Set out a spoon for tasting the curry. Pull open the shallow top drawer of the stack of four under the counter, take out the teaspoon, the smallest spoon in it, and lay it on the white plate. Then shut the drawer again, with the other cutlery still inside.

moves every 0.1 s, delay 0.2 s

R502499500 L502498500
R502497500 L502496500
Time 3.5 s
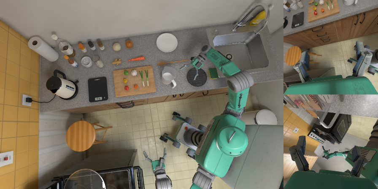C578 R581762343441550436581536454116e631691307 L514745209485567573599507513116e535738092

R501491500e499494501 L501491501e499492501
R501484501e498486502 L501484501e499484501
R501479501e498481502 L502478500e499479501
R502475500e500479500 L502474500e499477502
R502474500e501479500 L502474500e499477502
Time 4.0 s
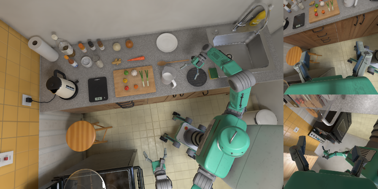C578 R581758343441550436581536454116e631688307 L514741209486566573599507513116e535735092

R502476500e500480500 L502476501e499477502
R501478500e499481501 L502478501e499478501
R501479501e498481502 L501478501e499479501
R502479501e498481502 L502479500e499480501
R502479500e499481502 L502479500e499480501
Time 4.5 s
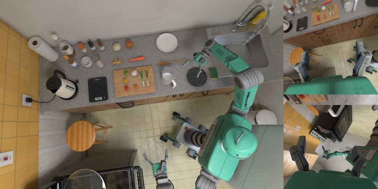C578 R581744343441550436581536454116e632676306 L514727209486567573599507513116e535723092

R502479500e499481501 L502478500e500479501
R502479500e498481501 L502478500e500479501
R501479500e498481502 L502479501e499479501
R501482500e497481503 L501482501e499481500
R502489501e496486504 L501488500e499486500
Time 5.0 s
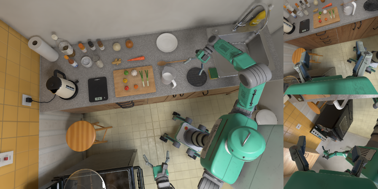C578 R581733343441550436581536454116e632665306 L514716209486567573599507513116e536712092

hold
hold
hold
hold
hold
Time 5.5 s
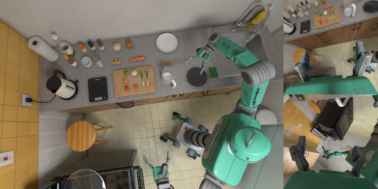C578 R581729343441550436581536454116e631659307 L514713209486567573599507513116e535706091

B501501502
B505505510
B513512523
B521520537
B527528549
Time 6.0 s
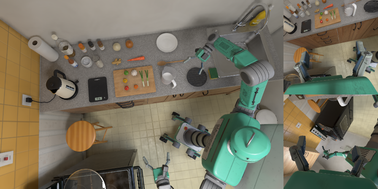C578 R577729342443549435582536456116e629658307 L513712207484567573599508515116e536706090

B531534559
R498496492 B535538567
B538539572
B538539572
L502498502 B536538569
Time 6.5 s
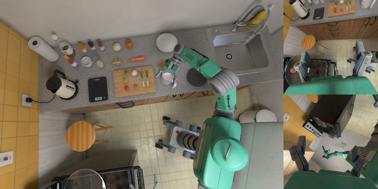C578 R527729318458550424590536474116e590658295 L494712172469567568593507536116e542707065

B533535564
B529529556
B523523545
B517517532
B509509517
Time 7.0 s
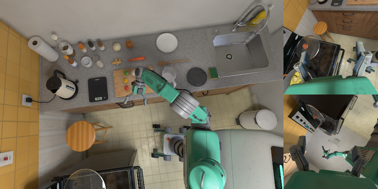C578 R480729279478550416593536497116e545658273 L482712129453566559582507557116e555706038

hold
hold
hold
hold
hold
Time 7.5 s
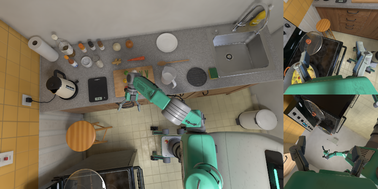C578 R474729273481550415593536501116e535659267 L483712123451567556579507561116e559705032

hold
hold
hold
hold
hold
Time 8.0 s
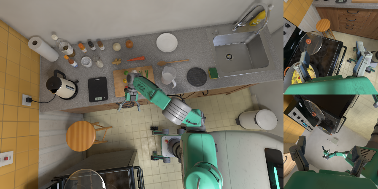C578 R474729271481550415593536501116e535658266 L482712122451566556579507561116e560706031

R501505502502497502500
R501510502505494505496
R501515502507491507500
R501518503509489508493
R501520503510488508500
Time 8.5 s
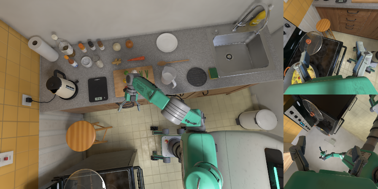C578 R473732272484553417591541508116e534659266 L482712123451567556579507561116e560706032

R501521503511488508497e489507493
R501520503511488509500e490507492
R501520503510488509500e491506493
R500521503510488509500
R500521503511488509495
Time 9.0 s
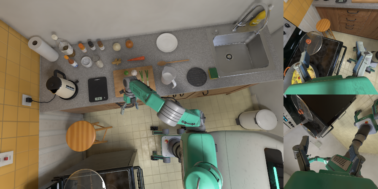C578 R473744273492567426578550537106e530662264 L482712123451567556579507561116e560706032

R501521503511488509500
R501521503510488509497
R501520503510488509500
R500520503511488509497e493505489
R500521503511488509500e493505488
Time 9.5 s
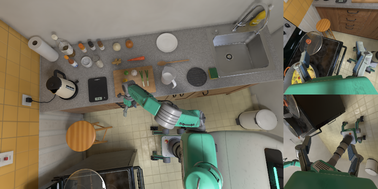C578 R473757274496579439558552563098e526664261 L482712123451567556579507561116e560706032

R500521503511488509500e494505490
R501520503510488509500e495504492
R501520503510487509495
R500520503511488509500
R500520504511488509497
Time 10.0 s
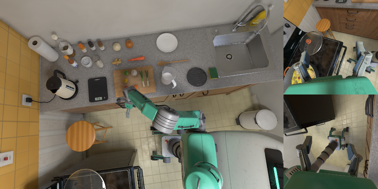C578 R472769275494589454532545584092e524666256 L482712123451567556579507561116e560706032

R500520503510488509500
R500521503510488509500
R500521503511488509497e496504497
R500520503511488509495e496504499
R500520503510488509500e497503504
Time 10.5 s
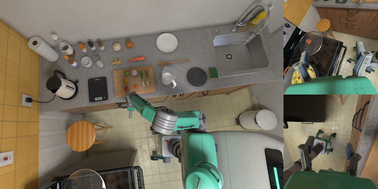C578 R472781276488595471504530595085e523667255 L482712123451567556579507561116e560706032

R500520503510488509497e497503511
R500520504510488509500e497502518
R499519504510488510497e498502528
R500520503510488510500e500504545
R501521503510488509497e503510568
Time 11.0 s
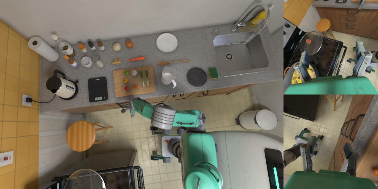C578 R471793277477596486477509597076e521668260 L482712123451566556579507561116e560706032

R501520503511488508500e506520584
R500520504511489508495e505531579
R498520505513491509500e499537559
R498520505515494510494e490537536 L501499500
R498518504516499510500e483531516
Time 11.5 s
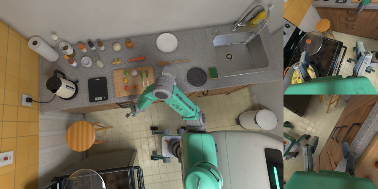C578 R470805279463593499457484589068e524677296 L482712123451567556579507561116e560706032

R498517504516502509494
R498515504516504508500
R499514504516506507493
R499513505515508507500
R499512505515509507494
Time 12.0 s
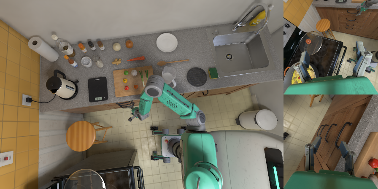C578 R469815281450583526462452580052e514693303 L482712123451567556579507561116e560706031

R499512506515509507500e474527468
R498513508515509506494e477531470
R495515511515510506500
R493518514514509506500
R488521521510507505500
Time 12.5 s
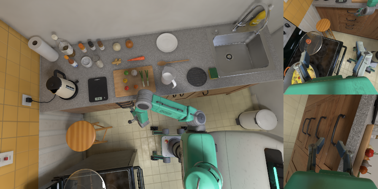C578 R467823284448565556482428567037e500707286 L482712123451567556579507561116e560706032

R482524528506504503500
R479524531503502502500
R480521531501500501497
R484516525500499500497
R489511518
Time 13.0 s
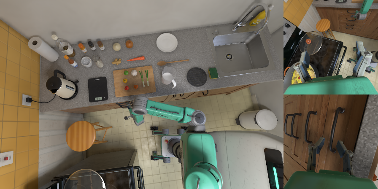C578 R458835297450552569493418557037e494724280 L482712123451567556579507561116e560706032

R495505509499500500497
hold
hold
R501499501500500500466
hold
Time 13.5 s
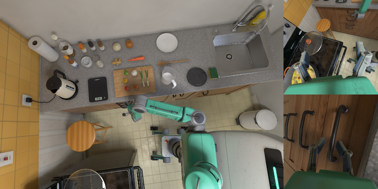C578 R454840303450552569493418557034e494729283 L482712123451567556579507561116e560706032

hold
hold
hold
hold
hold
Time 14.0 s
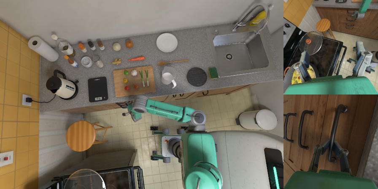C578 R454840304450552569494418557004e494729283 L482712123451567556579507561116e560706031

hold
R503500489499500499500e499502497
R504499477497500499500e498502493
R506499461495499500500e497498487
R508499449494499499500e496499482
